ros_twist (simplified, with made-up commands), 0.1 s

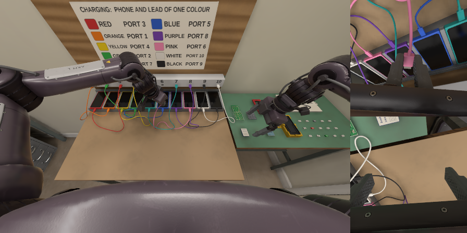R 410 -361 176, 3 25 -97, -99 12 0, 110. L 552 71 158, 33 -22 -92, 56 83 0, 15. Base. Head 0 55. Camera 128 -2 637, 57 0 -82, 0 -100 0

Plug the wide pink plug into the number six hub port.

right_twist: {linear: {x: 0.000, y: 0.000, z: 0.000}, angular: {x: 0.00, y: 0.00, z: 0.00}}
right_gripper: {position: 0.110}
left_twist: {linear: {x: 0.122, y: 0.022, z: -0.003}, angular: {x: -0.01, y: 0.01, z: 1.40}}
left_gripper: {position: 0.000}
cmd_vel: {linear: {x: 0.000, y: 0.000}, angular: {z: 0.00}}
head: {pan: 0.00, tilt: 0.00}
